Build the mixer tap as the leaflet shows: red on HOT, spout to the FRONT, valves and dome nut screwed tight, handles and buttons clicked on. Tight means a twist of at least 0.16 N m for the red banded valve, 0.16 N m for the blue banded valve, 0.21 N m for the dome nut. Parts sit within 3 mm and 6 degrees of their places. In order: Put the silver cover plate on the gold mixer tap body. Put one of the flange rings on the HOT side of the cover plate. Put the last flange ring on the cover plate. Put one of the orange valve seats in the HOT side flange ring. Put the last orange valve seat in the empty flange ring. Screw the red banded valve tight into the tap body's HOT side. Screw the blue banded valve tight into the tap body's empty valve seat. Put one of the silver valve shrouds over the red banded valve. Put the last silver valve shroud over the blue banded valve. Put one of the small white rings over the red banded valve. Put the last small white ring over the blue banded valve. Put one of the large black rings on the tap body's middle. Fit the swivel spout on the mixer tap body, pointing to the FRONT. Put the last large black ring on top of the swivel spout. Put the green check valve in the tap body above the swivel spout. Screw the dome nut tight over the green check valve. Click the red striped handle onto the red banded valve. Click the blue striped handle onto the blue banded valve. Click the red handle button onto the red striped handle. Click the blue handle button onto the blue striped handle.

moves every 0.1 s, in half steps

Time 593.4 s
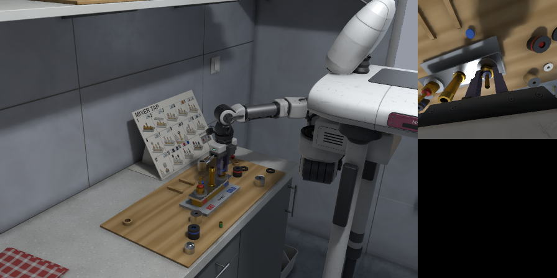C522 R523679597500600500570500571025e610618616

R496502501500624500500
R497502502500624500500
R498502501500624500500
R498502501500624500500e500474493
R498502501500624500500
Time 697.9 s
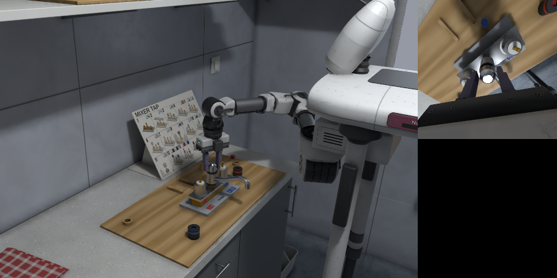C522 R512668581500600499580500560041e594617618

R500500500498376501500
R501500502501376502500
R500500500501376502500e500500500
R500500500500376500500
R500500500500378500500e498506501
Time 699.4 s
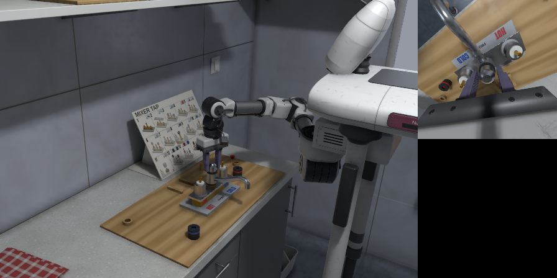C522 R512668581500600500429500430041e593623619

R500500500498376501500
R502500499500402500460
R500500500500450500500
R500500500500486500500
R500500500
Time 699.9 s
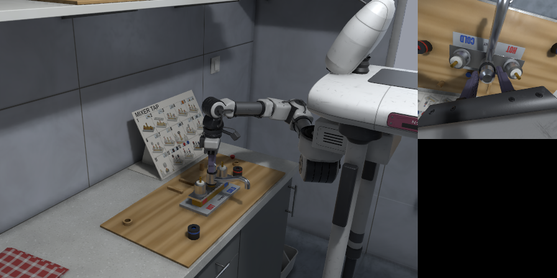C522 R512668581500600499487499401033e592625619

hold
hold
R500500500500526500500
R500500500500572500500e507472496
R500500500500608500500
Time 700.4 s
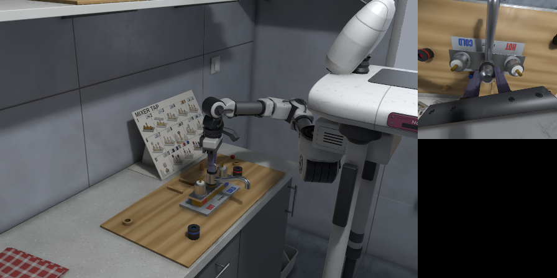C522 R512668581500600499466499406031e593623619

R500500500500622500500
R500500500501624497500
R500500500501624497500
R499500498502624499500
R499500498502624499500
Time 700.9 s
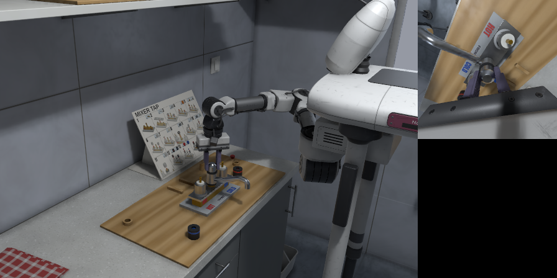C522 R512668581500600499401500486031e595613616

R501502497502624499500
R502502499499624498500e502470489
R500502500499624498500e501492497
R499502498499624498500e501492497
R499500498499624498500e498504501
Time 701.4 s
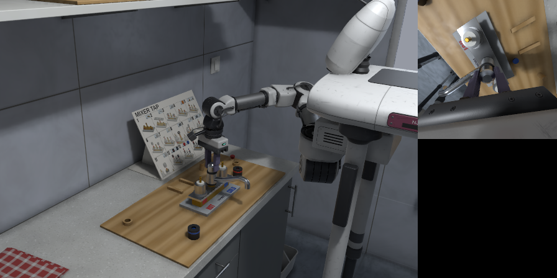C522 R512668582499600499442500581031e596606614

R499500498501624497500e497496499
R499500498501624497500e496510505
R499500498500624500500
R499500498500624500500e501506502
R499500498502624499500e500498500
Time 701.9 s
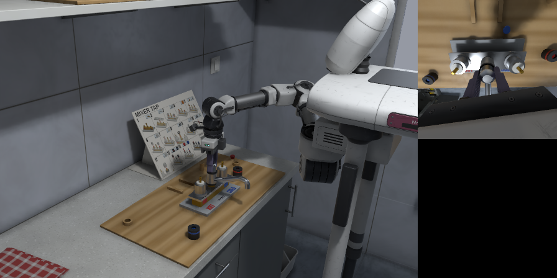C522 R512668581500600499536501593031e596606614

R499500498502624499500e498502501
R499500498502624499500e500496500
R500500500501624497500e499504503
R500500500501624497500e499504503
R499500498501624497500
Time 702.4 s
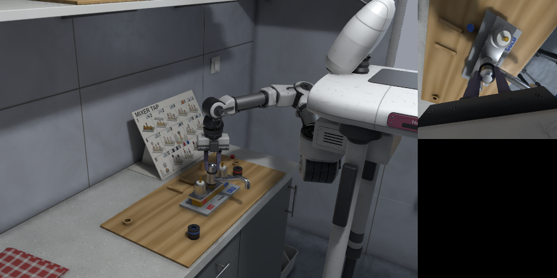C522 R512668581499600499600501501031e596607615

R501500497501624497500e500478493
R499500498500598500500e500500500
R499500498500552500500
hold
hold
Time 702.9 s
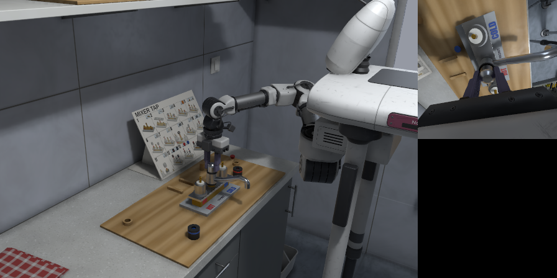C522 R512668581499600500579500439031e596605614

hold
R500500500500498500510
hold
hold
hold
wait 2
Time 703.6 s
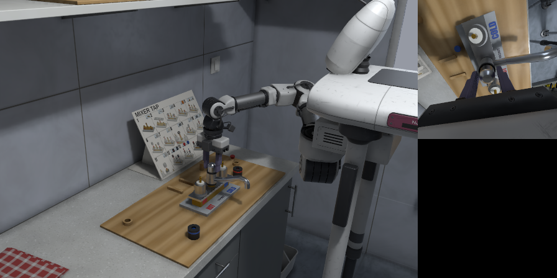C522 R512668581499600500579500439041e596605614

R500500500500476500500
R500500500500430500500e495532511
R500500500500396500500
R500502500500382500500
R500500500500382500500
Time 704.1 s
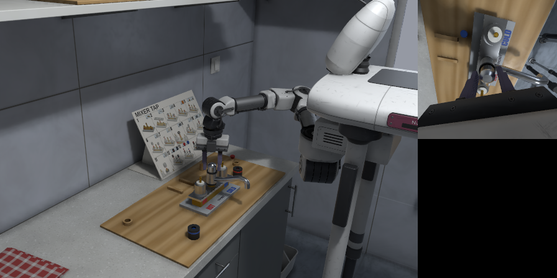C522 R512668581500600500600500497041e595612616

R502500499500382500500
R500500500498382501500
R500500500498380501500e491542508
R500500500500380500500
R500500500501382502500
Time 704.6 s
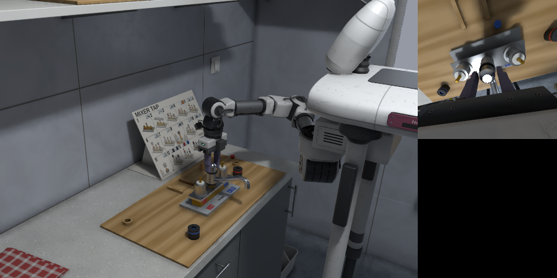C522 R512668581500600499553501585041e593622618

R500500500500382500500e500500500
R500500500500382500500
R500500500500382500500e498506501
R500500500498380501500e502494499
R498500501498380501500
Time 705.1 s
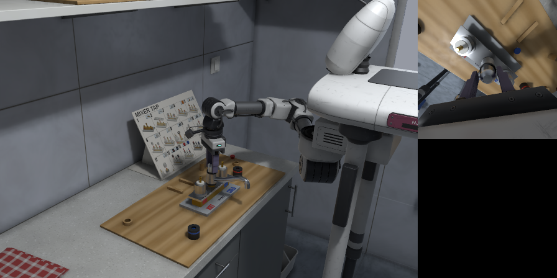C522 R512668581500600499453501588041e593623619

R500500500500382500500e501504502
R500502500500382500500e502492499
R500500500500382500500
R500498500498380501500
R500500500498380501500e502498499
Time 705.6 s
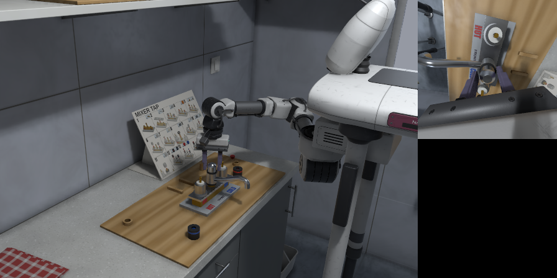C522 R512668581500600499400500503041e592624619

R500502500500406500460e505478497
R500500500500452500500
R500500500500486500500
hold
hold
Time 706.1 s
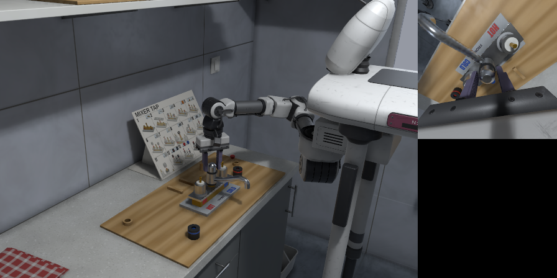C522 R512668581500600499408500462041e593621618

hold
hold
hold
hold
hold
R500500500500524500500
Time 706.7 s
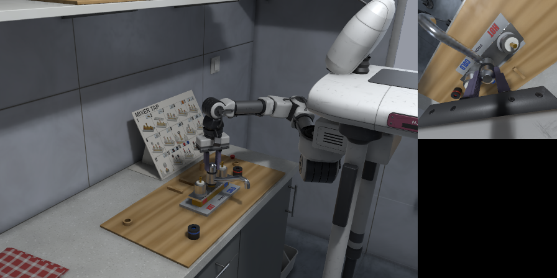C522 R512668581500600500407500463031e593621618

R500500500500568500500
R500500500500602500500
R500500500500614500500
R500500500500616500500
R499500498499616498500
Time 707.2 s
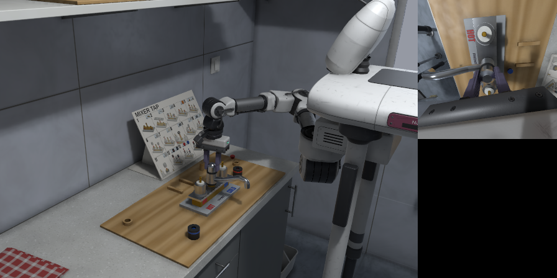C522 R512668581499600499413500550031e595614617

R499500498501616497500
R499500498501618497500
R502500499499618498500
R500500500500616500500e501492497
R499500498499616498500
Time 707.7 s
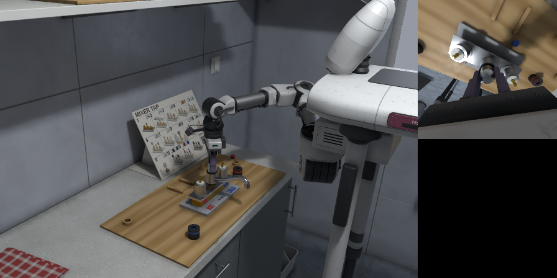C522 R512668581500600500487500599031e596606614

R499500498499616498500e498510504
R499500498500616500500e498506501
R499500498502616499500e498504501
R499500498501612497500e499502503
R499500498501606497500
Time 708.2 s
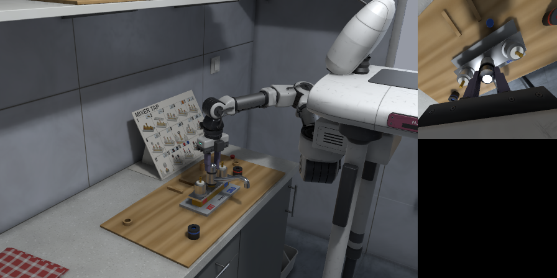C522 R512668581499600499583501556031e596607615

R500500500501598497500e498502501
R500500500502590499500e497508502
R499500498502586499500
R499500498500582500500e497498499
R500500500499562498500e496516505
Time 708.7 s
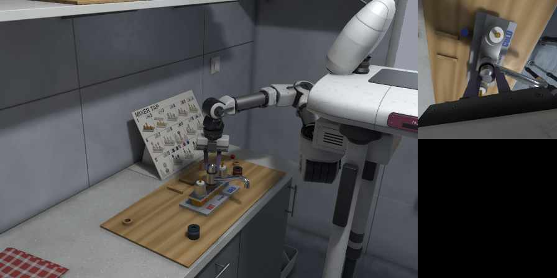C522 R512668581499600500600501490032e596606614

R500500500499532498500
hold
hold
R500500500500502500511
hold
hold
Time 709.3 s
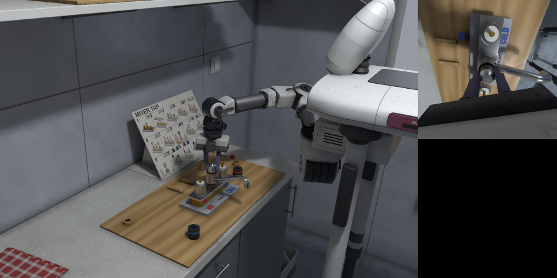C522 R512668581500600499597500477035e596608615

hold
hold
hold
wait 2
R500478500
R503458505500500500511
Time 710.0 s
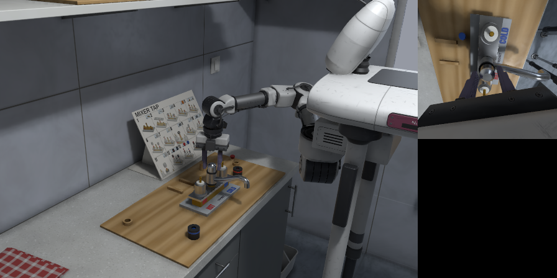C522 R512667581500600499597500477042e596607615

R521456532e533492495
R540474565e561510498
R554504589e578526499
R557530597e580534498
R558546596e576540495
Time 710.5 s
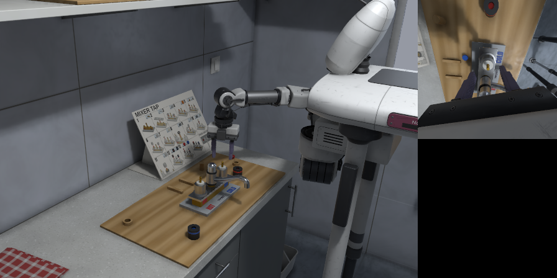C522 R523665600499600499597500477053e610610614

R558552596
R557556594
R555560591503500501500
R549560582
R541558569
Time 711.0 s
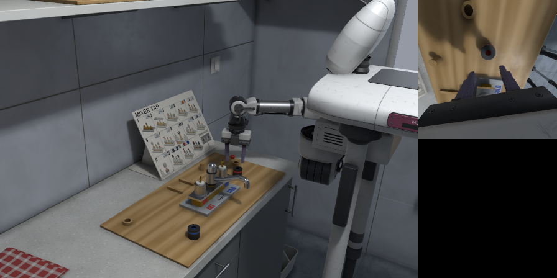C522 R537680622499600500597501477053e626621612

R528544546
R515532526
R506516513
R503508505
hold
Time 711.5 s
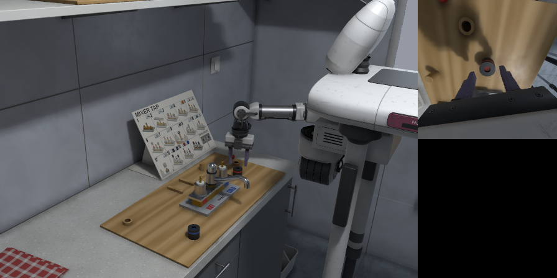C522 R541686628499600500597501477053e629624611

hold
hold
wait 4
R500510500
R499522498
R497532499
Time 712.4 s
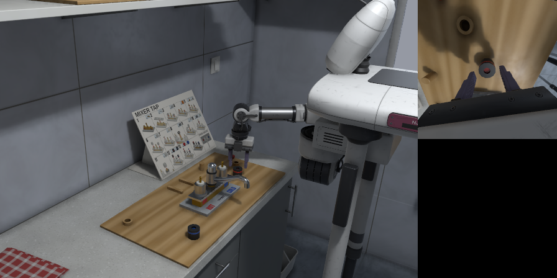C522 R541688627500600500597500477053e629625611

R497534499
R500534500
R500530500
R500518500
R500506500
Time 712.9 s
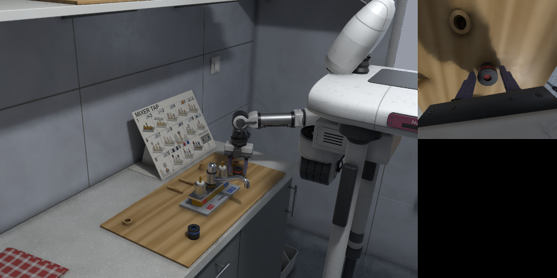C522 R540695627500600500597500477053e629629612

hold
R500500500500500500460
R500500500500500500460
R500502500500500500460
hold
R500500500500500500461
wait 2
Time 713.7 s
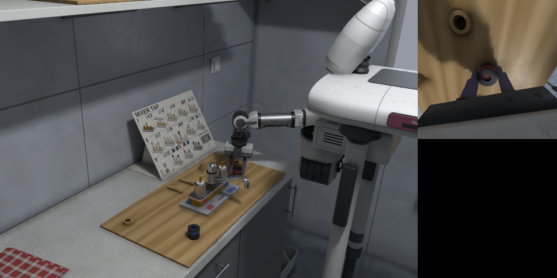C522 R540695627500600500597500477039e629629612

hold
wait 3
R500478500
R498450497e499482498
R488418482
R479404464
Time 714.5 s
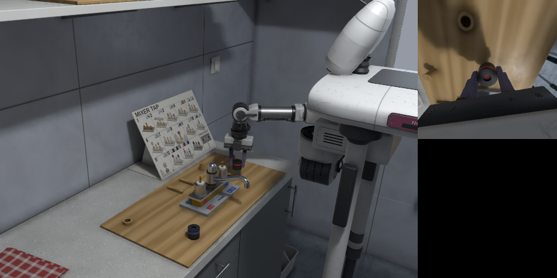C522 R539684625499600500597501477039e629625611

R465400444
R457410428
R450422416
R446432411
R443442406
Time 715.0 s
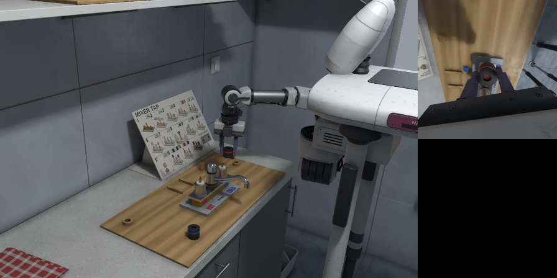C522 R527663605500600500597501477039e618611612

R439450404e423462507
R437460400e415466506
R436468396e409466500
R435482394e400482501
R436494396e391508505
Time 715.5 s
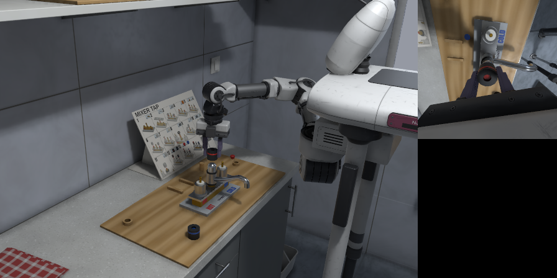C522 R510654579500600500597500477039e596603613

R442518409e398516502
R453538425e416512496
R472542454e450510497
R488534479
R497522495
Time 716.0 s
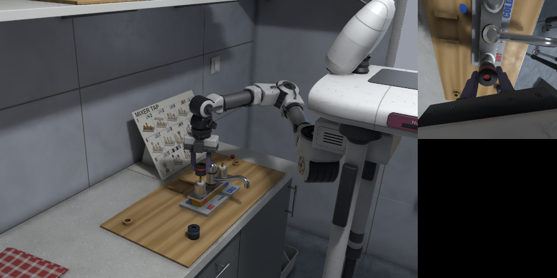C522 R502662566499600500597500477039e578606613

hold
R500504500
hold
R500500500
hold
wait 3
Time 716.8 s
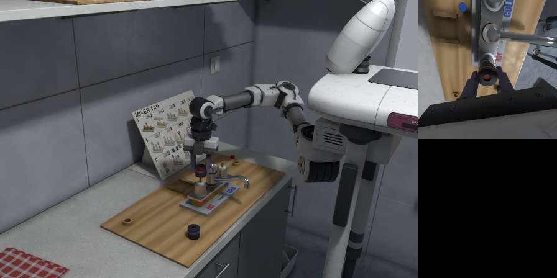C522 R502663565499600500597501477039e578606613

R498504501
R498510501
R500514500
R500512500
R500508500
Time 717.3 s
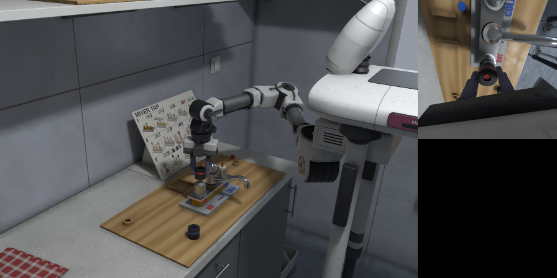C522 R501666566499600500597500477039e578607614

hold
hold
hold
R500506500
R500512500
R500518500
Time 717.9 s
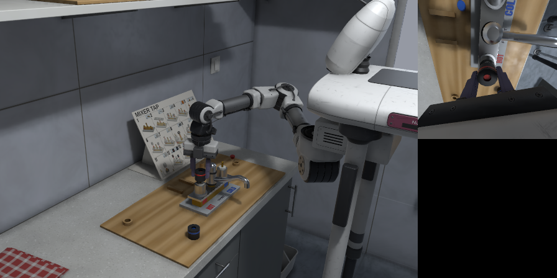C522 R501668566499600500597501477039e578608614

R500518500
R500518500
R499516498
R499518498
R499522498
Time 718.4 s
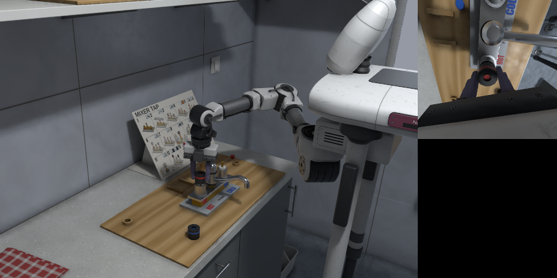C522 R502670566499600500597501477039e577609614

R498522501
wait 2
R498508501
R498496501
R500494500
hold
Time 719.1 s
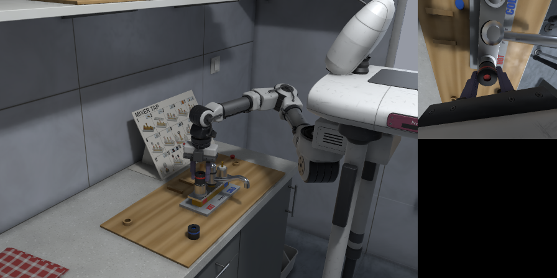C522 R501670566499600500597501477039e578609614

hold
R497494499500500500510
hold
hold
hold
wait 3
